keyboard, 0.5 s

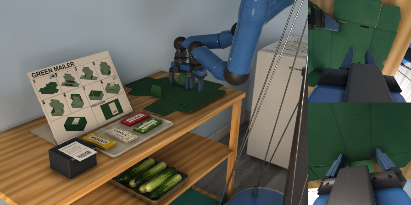R 138 716 1930, 0 100 0, -78 0 62, 92. L 213 676 1788, 8 95 29, 79 12 -60, 37. Base. Camera 731, 0 39 92, 100 0 0

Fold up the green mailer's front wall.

R> r1 z2 L> d8 f27 s29 k1 e2 l6 x30
